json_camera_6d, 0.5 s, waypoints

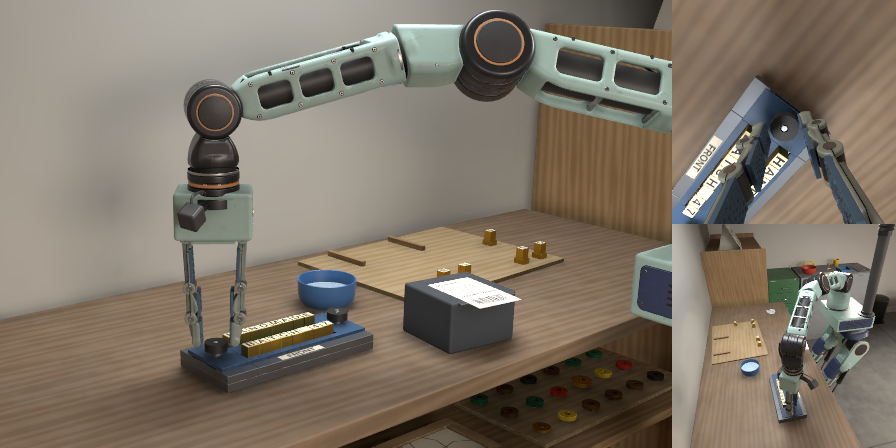R -153 132 1205, -2 97 25, -100 0 -7, 34. Base. Camera 1298, 2 -97 -25
{"arm": {"position": [-0.153, 0.132, 1.205], "rotation": [0.064, 0.253, -0.965, -0.998, 0.000, -0.066], "gripper": 0.034}, "base": [0.000, 0.000, 0.000]}

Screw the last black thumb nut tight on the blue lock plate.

{"arm": {"position": [-0.153, 0.136, 1.206], "rotation": [0.642, 0.200, -0.740, -0.767, 0.149, -0.624], "gripper": 0.018}, "base": [0.001, -0.001, 0.000]}
